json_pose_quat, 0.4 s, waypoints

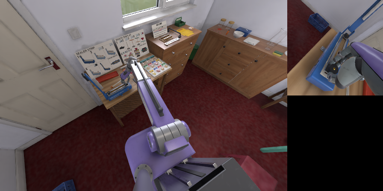R 675 24 86, 1 -1 -100, -23 97 -1, 20, tips 16 30 122, 24 65 123, 6 65 123, -8 29 64, -17 31 56. Base. Camera 20 141 831, 49 -23 -84, -43 -90 0
{"arm": {"position": [0.675, 0.024, 0.086], "rotation": [0.006, -0.116, 0.993, -0.004], "gripper": 0.020, "thumb": [0.016, 0.030, 0.122], "index": [0.024, 0.065, 0.123], "middle": [0.006, 0.065, 0.123], "ring": [-0.008, 0.029, 0.064], "little": [-0.017, 0.031, 0.056]}, "base": [0.000, 0.000, 0.000]}

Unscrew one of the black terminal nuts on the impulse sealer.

{"arm": {"position": [0.676, 0.025, 0.086], "rotation": [-0.002, -0.342, 0.940, 0.000], "thumb": [0.015, 0.031, 0.121], "index": [0.025, 0.064, 0.123], "middle": [0.006, 0.066, 0.123], "ring": [-0.008, 0.028, 0.064], "little": [-0.018, 0.031, 0.056]}, "base": [0.000, -0.001, 0.000]}
